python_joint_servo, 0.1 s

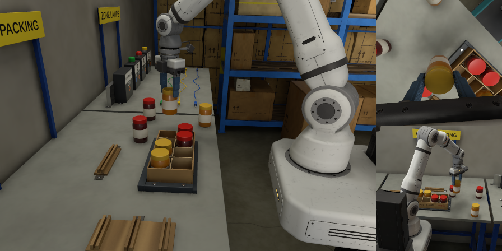R joints 26 23 104 0 52 -78, 519 -225 186, 1 -1 -100, -79 61 -1, 53. Torso joints 503. Base. Camera 313 702 479, 13 -90 -41, -99 -16 2
arm.servo_j([0.453, 0.406, 1.822, -0.008, 0.904, -1.358])
arm.gripper.move(0.053)
torso.move(0.503)
base.move(0.000, 0.000, 0.000)

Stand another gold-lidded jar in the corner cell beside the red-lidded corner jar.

arm.servo_j([0.361, 0.345, 1.906, -0.005, 0.884, -1.268])
arm.gripper.move(0.042)
